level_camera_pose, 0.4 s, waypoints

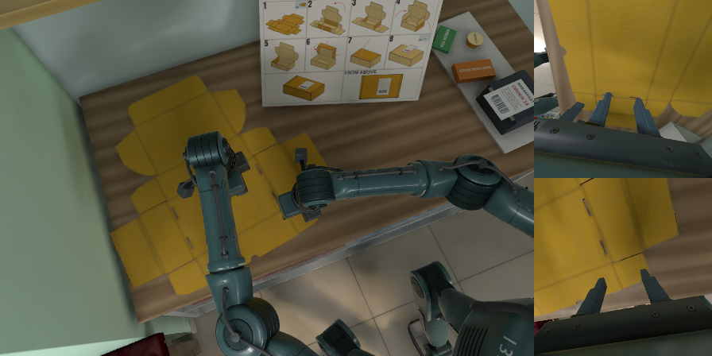R 76 900 250, -6 99 12, 93 1 37, 60. L -62 856 295, 18 98 8, -37 0 93, 40. Base. Camera 1793, 0 94 33, 100 0 0
R519725312494599512593501537060 L484714324518598508463500593040 B500500500

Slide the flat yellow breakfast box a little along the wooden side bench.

R519725312494599512593501537061 L485714324518598508463500593040 B538550557
